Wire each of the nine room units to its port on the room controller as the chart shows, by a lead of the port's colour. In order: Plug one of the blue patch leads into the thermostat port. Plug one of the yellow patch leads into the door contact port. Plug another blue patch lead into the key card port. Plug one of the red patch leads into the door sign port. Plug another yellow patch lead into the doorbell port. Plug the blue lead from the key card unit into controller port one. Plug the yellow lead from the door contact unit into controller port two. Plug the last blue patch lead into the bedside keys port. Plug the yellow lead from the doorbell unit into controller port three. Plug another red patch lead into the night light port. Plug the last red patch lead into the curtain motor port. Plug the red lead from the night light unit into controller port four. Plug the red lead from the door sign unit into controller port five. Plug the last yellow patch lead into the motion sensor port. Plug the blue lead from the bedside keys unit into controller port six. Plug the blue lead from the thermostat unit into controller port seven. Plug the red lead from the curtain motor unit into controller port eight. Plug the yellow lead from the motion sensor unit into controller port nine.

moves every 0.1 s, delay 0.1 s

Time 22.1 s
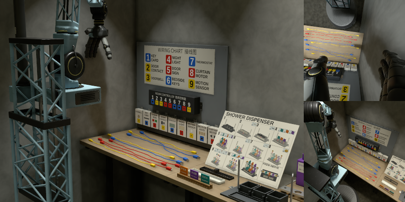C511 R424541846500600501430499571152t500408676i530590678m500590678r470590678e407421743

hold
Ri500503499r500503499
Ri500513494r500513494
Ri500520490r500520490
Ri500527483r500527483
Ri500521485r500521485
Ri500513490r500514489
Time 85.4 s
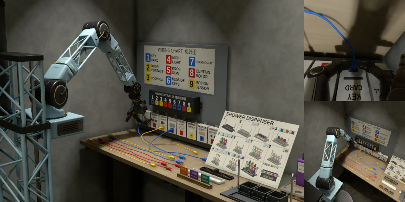C511 R489656886525591534429493570011t500481657i530626656m500515660r470612667e426507801

R504501505
R505501506
R506501506
R506501507
R507502507
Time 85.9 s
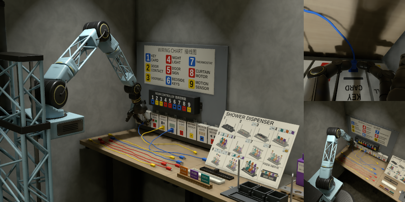C511 R489656886524591534428493569011t500481656i530626656m500515659r470613667e427507801

R508502508
R508501509
hold
R507501508499507501500
R506500507r500506495
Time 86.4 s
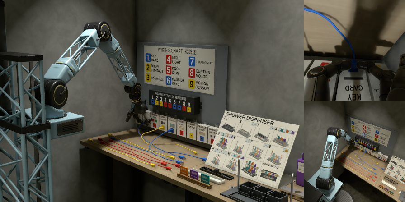C511 R489656886524591535427493568011t500481656i530626656m500515659r470613667e428507801

R505500506
R504499506
R504499505
R504499505
hold
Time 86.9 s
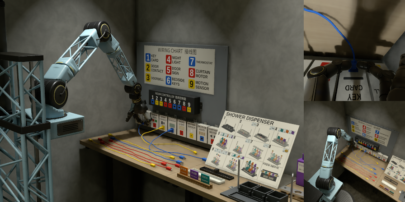C511 R489656886524591534428493569011t500481656i530626656m500515660r470613667e427507801

hold
Rt500504498m500494497r500502499
Rt500500499m500499500r500501500
Rt500499500m500501500
Rt500499500r500499501
Rt500499500r500501500
Rt500499500m500501500r500500499
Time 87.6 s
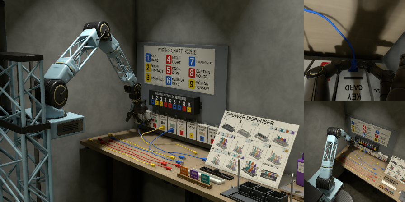C511 R489656886524591534428493569015t500479657i530626656m500517660r470613667e427507801

Rt500496500m500504500r500499500
Rt500495500m500504500r500501499
hold
Rt500499500m500501500r500503498
Rt500501500r500503498
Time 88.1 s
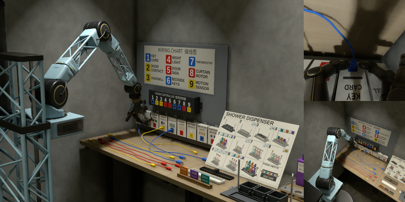C511 R489656886524591535428493569023t500474657i530626656m500521660r470611668e428507801

Rt500502500r500503498
R503500504
R501499503
R500499502
Rr500501499
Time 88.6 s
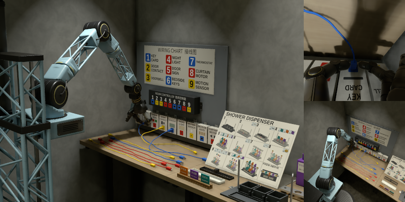C511 R489656886524591534429493570021t500476657i530626656m500521660r470613667e427507801

hold
Rr500502498
Rr500505496
R500496500r500506495
R495491496r500500499
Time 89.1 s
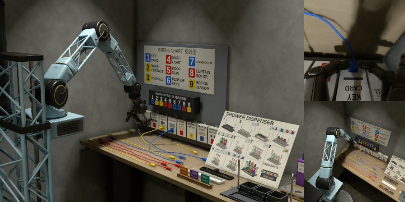C511 R489655886525591533430493571021t500476657i530626656m500521660r470616664e425506801

R486484489500502501500r500498501
R477477481500496501500r500501500
R472474477500488500500t500500501m500501500r500505497
R469475477500482500500i500499501r500507495
R468477478500479501500r500505495
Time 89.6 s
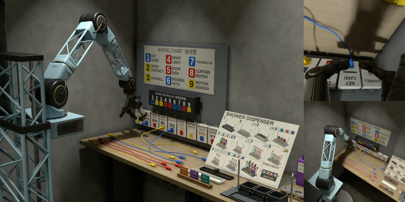C511 R477644877520591537420493560022t500476657i530626656m500522660r470620662e425492789

R469477479500477502500r500504496
R469478480500477502500r500503497
R469481480500477501500r500503498e524484459
R469486481501477501500e524489463
R469492482501476502500
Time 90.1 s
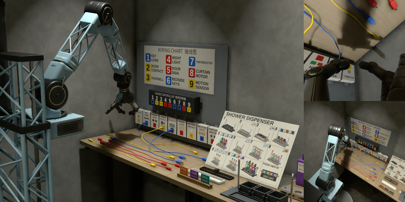C511 R458634865502591542402493519022t500476658i530625657m500522660r470625657e436481768

R469498483500476502500
R469504484500477502500
R469511485500477502500
R470516486500477502500
R469522487500476502500
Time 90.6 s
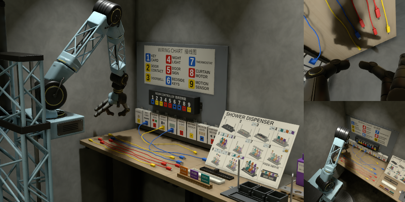C511 R441639857484591538403492477022t500476658i530625657m500522660r470625657e449484758

R469526489501477502500
R470530489501477502500
R470531489500478502500
R471530490500479501500e518528514
R475529491500482501500e514526515
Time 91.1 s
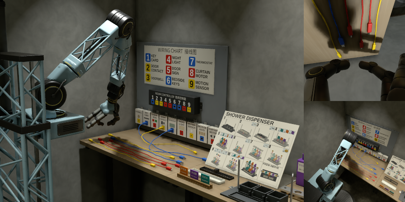C511 R427653852469590530418491443022t500476658i530625657m500522660r470625657e463499762

R482526492500487501500
R491522496500493501500
R497515499
R499507500
hold
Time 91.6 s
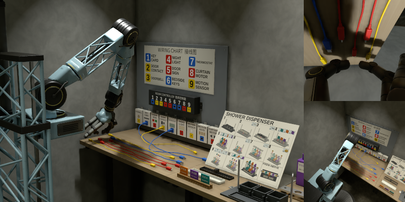C511 R421663850465590526426490433022t500476658i530625657m500522660r470625657e467507766

hold
R502505497500498500500
R503510494500496500500
R504513492500495500500e512514498
R503514493500495500500e512515499
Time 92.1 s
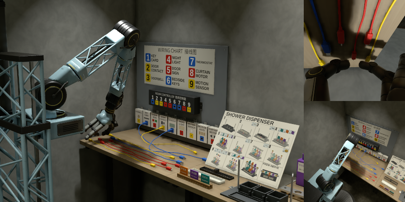C511 R423667847464590524430490430022t500476658i530625657m500522660r470625657e470511766

R501513496e508512502
R500511498e503509504
R500509499e501506504
R500508500e501505504
Re501503503
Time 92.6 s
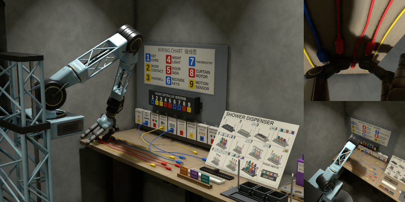C511 R423672846463590523431490428022t500477657i530625657m500522660r470625657e473516767

Rt500499501
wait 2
R500502499t500502501m500496500
Rt500504501m500495500
R499503499m500495500
Rt500503501m500495500
